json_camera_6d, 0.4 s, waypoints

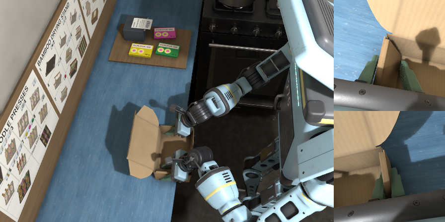R 8 88 1412, -60 40 69, 9 -83 55, 9. L -9 246 1301, -61 40 69, 8 -83 55, 44. Base. Camera 2048, -1 -56 -83
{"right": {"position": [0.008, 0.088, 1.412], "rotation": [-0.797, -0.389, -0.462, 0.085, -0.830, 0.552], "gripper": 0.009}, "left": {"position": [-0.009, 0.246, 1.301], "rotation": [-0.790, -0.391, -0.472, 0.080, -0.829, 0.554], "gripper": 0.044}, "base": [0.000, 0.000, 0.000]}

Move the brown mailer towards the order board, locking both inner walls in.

{"right": {"position": [0.008, 0.088, 1.412], "rotation": [-0.796, -0.387, -0.465, 0.082, -0.831, 0.551], "gripper": 0.000}, "left": {"position": [-0.009, 0.253, 1.299], "rotation": [-0.792, -0.398, -0.463, 0.084, -0.822, 0.563], "gripper": 0.004}, "base": [0.000, 0.000, 0.000]}
